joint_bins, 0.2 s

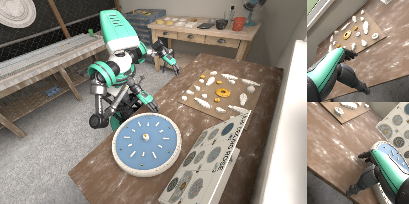R joints 43 44 -24 146 36 -108 51, 436 -158 813, -2 0 -100, 100 3 -2, 96, tips 15 -12 123, 21 106 124, 7 117 124, -12 107 122, -24 104 102. L joints 80 45 -39 138 58 -115 65, 452 136 917, 0 0 -100, -100 0 0, 96, tips 15 12 123, 21 -106 124, 4 -106 125, -12 -107 122, -28 -104 102. Torso joints 107. Base. Camera 869 -685 1486, -44 59 -68, 85 52 -10

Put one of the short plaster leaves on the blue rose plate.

126 130 130 128 129 130 127 246 128 128 128 128 128 128 127 124 129 128 128 128 128 128 128 130 126 126 127 127 127 129 255 128 128 128 128 128 128 128 128 128 128 128 128 128 128 128 128 133 124 123
